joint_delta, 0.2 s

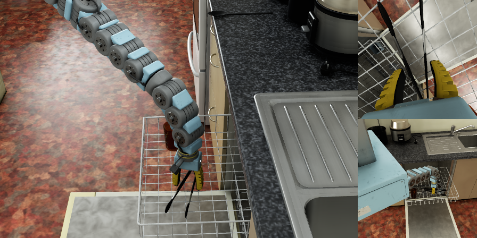R joints 68 22 0 0 -2 -22 -115, 337 -598 17, -2 -2 -100, -74 68 0, 61. Torso joints 150. Base. Camera -164 -1561 1109, 35 72 -60, 89 -45 -2

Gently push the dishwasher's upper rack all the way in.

R483490510517511487494499 B500500500
